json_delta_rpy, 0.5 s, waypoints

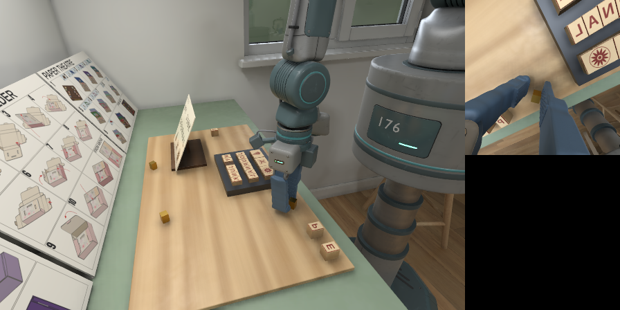R 457 -50 24, 0 1 -100, -91 -41 0, 24. Base. Camera 768 242 381, -44 -74 -51, -84 53 -4

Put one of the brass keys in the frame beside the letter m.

{"arm": {"position": {"x": 0.0, "y": 0.4, "z": -0.3}, "rotation": {"roll": -0.2, "pitch": -0.1, "yaw": 0.0}, "grip": 0.08}}
